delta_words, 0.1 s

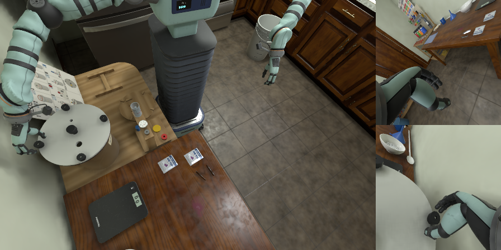R -507 628 209, 0 100 0, -29 0 -96, 45, tips 11 9 104, 18 66 105, 3 67 105. L 444 646 589, 0 100 0, -12 0 99, 32, tips 13 -17 104, 17 -61 105, 3 -62 105. Base. Camera 868, 7 90 44, 100 -7 0

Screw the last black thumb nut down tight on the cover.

R left 1 tipaway 0 close 3t501502500i500500500m500500500 L right 0 open 1t500500499i500500500m500500500 B500500500
